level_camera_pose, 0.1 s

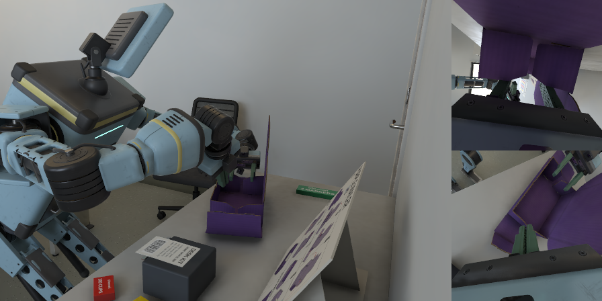R 6 363 923, 12 85 52, 63 -47 62, 3. L 68 438 1151, -11 33 -94, 99 -4 -13, 57. Base. Camera 510, 1 29 96, 100 -4 0
R501591481512585552563453562003 L517609538489533406599496487057 B500500500

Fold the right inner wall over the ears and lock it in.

R505592467510581557534443575000 L518612538489533406599497487058
